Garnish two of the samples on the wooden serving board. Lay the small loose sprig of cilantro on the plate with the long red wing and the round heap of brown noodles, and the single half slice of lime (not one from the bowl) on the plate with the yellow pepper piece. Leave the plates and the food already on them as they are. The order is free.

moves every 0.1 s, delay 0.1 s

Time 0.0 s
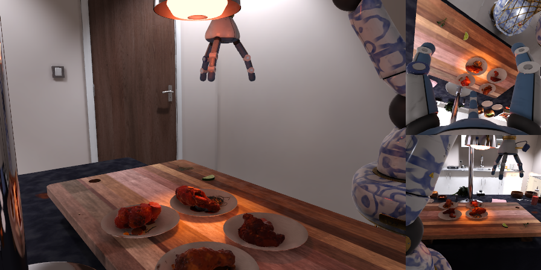C510 R514498462500600500562501421142t500418647i571541647m429541647e595446458

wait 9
R500501500
R499506501500503500500t500506500i495497500m505497500
R498513501500507500500t500512500i490494500m510494500
R497520502500512500500t500511500i490494500m510494500
R496524502500516500500t500509499i491495499m509495499
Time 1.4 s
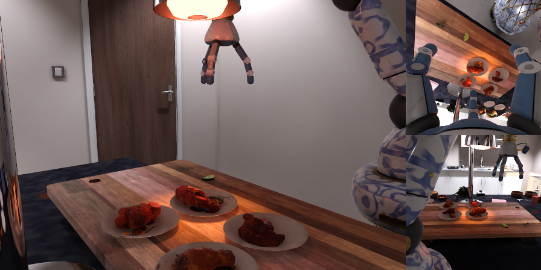C510 R513502463500600500556501417130t500427647i563537647m437537647e594446458

R497524502500519500500t500506500i491495500m509495500
R497523502500519500500t500505500i490495500m510495500
R497521501500519500500t500506500i490494500m510494500
R497520501500518500500t500507500i490494500m510494500
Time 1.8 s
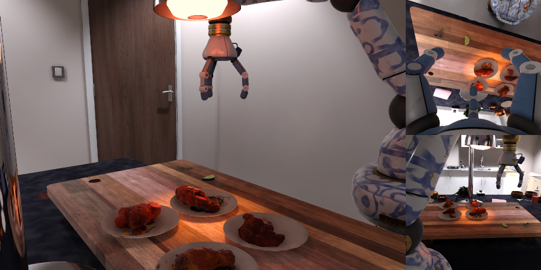C510 R512512463500600500532500405108t500435647i552530647m448530647e593447458

R498518501500518500500t500508500i490494500m510494500
R498517502500518500500t500508500i490494499m510494499
R498517502500519500500t500508500i490494496m510494496
R498518501500519500500t500508500i490494491m510494491
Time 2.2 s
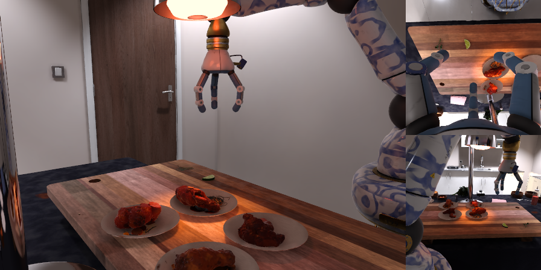C510 R511520464500600500505500400083t500445647i540523646m460523646e591448458

R498517501500518500500t500509500i489494487m511494487
R498517501500518500500t500510497i490494490m510494490
R498516501500519501500t500512492i496498494m504498494
R498516501500519500500t500512489i497498498m503498498
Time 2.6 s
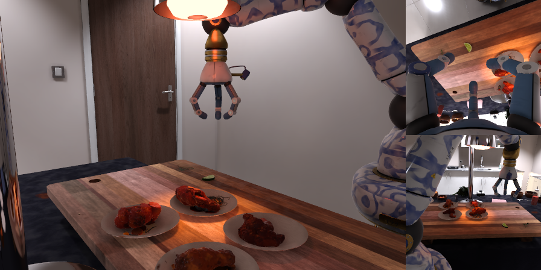C510 R510528465500600500478500403055t500456645i527516634m473516634e589449457

R498516501500518500500t500512489i497498499m503498499
R498517501500518500500t500510495i497498499m503498499
R499517501500519500500t500508500i488493494m512493494
R499517501500519500500t500496502i499500500m501500500
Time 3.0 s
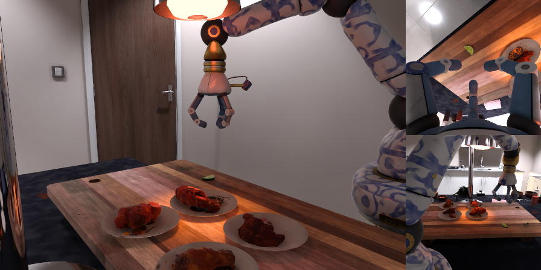C510 R509535465500600500452500412041t500471634i524514632m476514632e587451457

R498517501500518500500t500498498
R498518501500518500500t500499497i505503503
R499519501501518500500t500503497
R499519501501518500500
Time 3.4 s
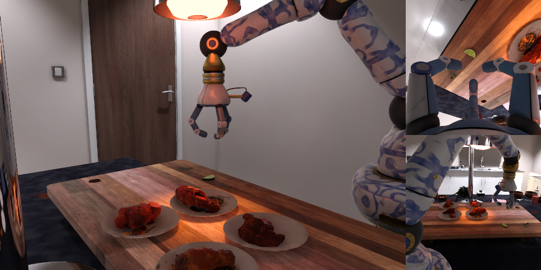C510 R508543466500600500430500429040t500470633i523514632m477514632e584453456

R498520501500519500500
R498522501500519500500t500501500
R498524501500518500500
R498525501500517501500
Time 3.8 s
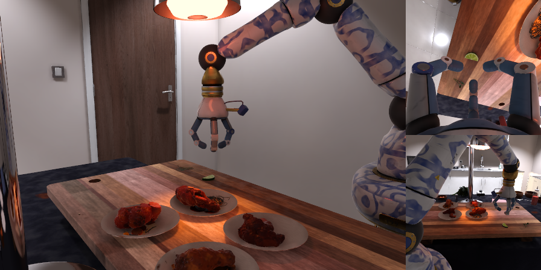C510 R507552466500600500413500450039t500472632i524514633m477514632e580456455

R498522502500514501500
R499517501500510500500
R500509500500505500500
R500503500500502500500
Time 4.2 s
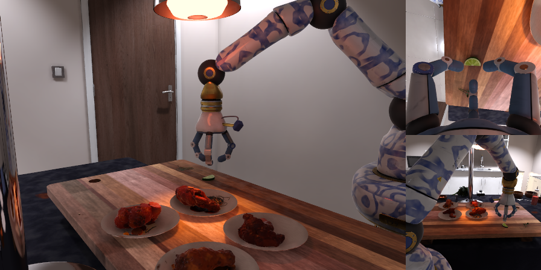C510 R507560466500600500405500467039t500472633i524514633m477514632e577458454

hold
hold
R499504502
R498510503
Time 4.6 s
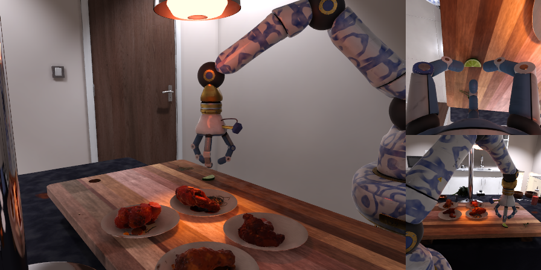C510 R507561467500600500405500468039t500472633i524514633m477514632e576459455

R498518503500501500500
R498522502
R499522501
R500518501
